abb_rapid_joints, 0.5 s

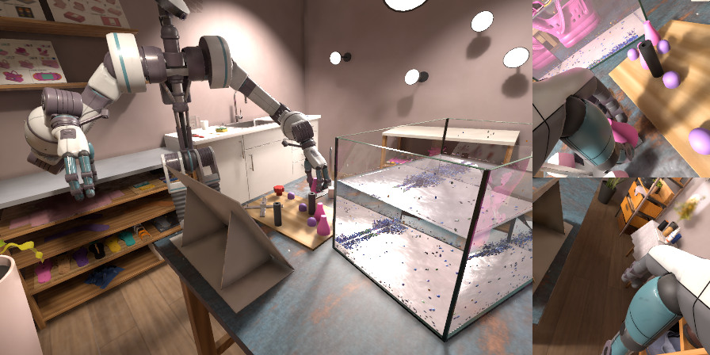R joints -3 44 14 140 38 -87 25, 447 -362 252, 0 0 -100, 100 0 0, 119, tips 21 -14 152, 30 130 154, 6 130 155. L joints -10 52 0 119 31 -54 29, 483 426 59, 1 -1 -100, -100 -2 -1, 32, tips 21 -31 153, 30 -83 155, 6 -83 155. Torso joints 554. Camera 1262 -199 470, -84 42 -34, 47 88 -7
T_ROB_R: MoveAbsJ [-2.7,44.2,13.6,140.1,38.1,-86.9,25.4], vmax, fine, tool0;
T_ROB_R: g_MoveTo 119.0;
T_ROB_R: Set_thumb [21.3,-13.6,151.9];
T_ROB_R: Set_index [29.9,129.6,153.6];
T_ROB_R: Set_middle [5.7,130.3,154.5];
T_ROB_L: MoveAbsJ [-10.2,52.2,-0.3,118.6,30.7,-54.1,29.2], vmax, fine, tool0;
T_ROB_L: g_MoveTo 31.9;
T_ROB_L: Set_thumb [21.3,-30.9,153.2];
T_ROB_L: Set_index [29.9,-83.5,154.6];
T_ROB_L: Set_middle [5.7,-82.9,154.7];
Set_torso [554.4];

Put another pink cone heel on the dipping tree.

T_ROB_R: MoveAbsJ [-2.6,44.3,13.5,140.1,38.1,-86.9,25.4], vmax, fine, tool0;
T_ROB_R: Set_thumb [21.2,-13.5,151.9];
T_ROB_R: Set_index [30.0,129.5,153.6];
T_ROB_L: MoveAbsJ [-9.9,51.6,-1.1,117.5,30.1,-53.4,28.8], vmax, fine, tool0;
T_ROB_L: g_MoveTo 17.3;
T_ROB_L: Set_thumb [23.4,-56.7,146.2];
T_ROB_L: Set_index [29.9,-66.7,149.6];
T_ROB_L: Set_middle [6.2,-73.9,151.7];
